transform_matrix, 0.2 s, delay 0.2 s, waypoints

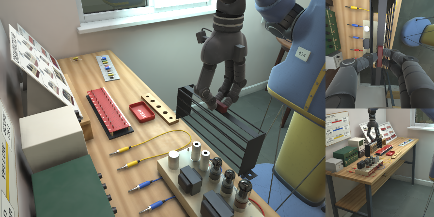R 718 141 309, -1 0 -100, -99 -10 1, 7, tips 0 -15 175, 15 14 178, -15 15 178. Base. Camera 1053 538 632, -35 -75 -57, -90 43 -1
matrix: 0.101 -0.995 -0.006 0.718 -0.995 -0.101 0.004 0.141 -0.004 0.005 -1.000 0.309; gripper: 0.007; thumb: 0.000 -0.015 0.175; index: 0.015 0.014 0.178; middle: -0.015 0.015 0.178
base: 0.000 0.000 0.000

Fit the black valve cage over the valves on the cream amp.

matrix: 0.066 -0.998 -0.007 0.718 -0.998 -0.066 0.004 0.172 -0.005 0.006 -1.000 0.303; gripper: 0.000; thumb: 0.000 0.013 0.159; index: 0.015 -0.009 0.166; middle: -0.015 -0.010 0.166
